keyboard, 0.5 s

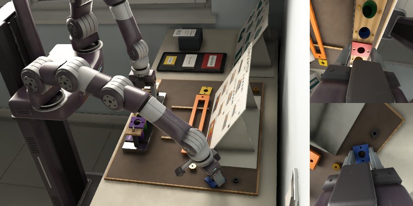R 76 1041 929, 29 94 18, 52 0 -85, 46. L -155 951 1298, 0 100 0, -97 0 24, 63. Base. Camera 1071, -7 60 80, 99 12 0

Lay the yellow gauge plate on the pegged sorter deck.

R> a44 r28 w25 e14 x10 L> d46 r18 w10
